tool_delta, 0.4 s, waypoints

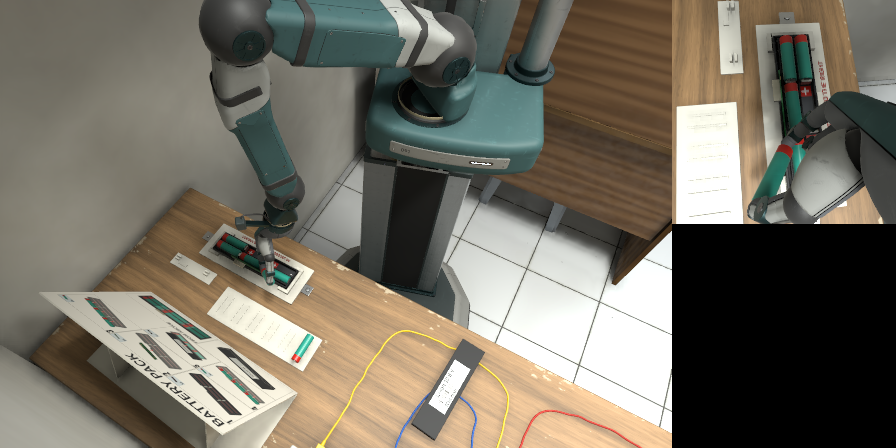R -169 956 508, -4 75 -66, -34 61 72, 39, tips 15 10 124, 15 84 125, 6 45 63. Base. Camera 1832, -1 83 55, 100 2 0

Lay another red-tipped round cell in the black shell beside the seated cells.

R505548473487513442485t501516499i501483499m500500500 B500500500
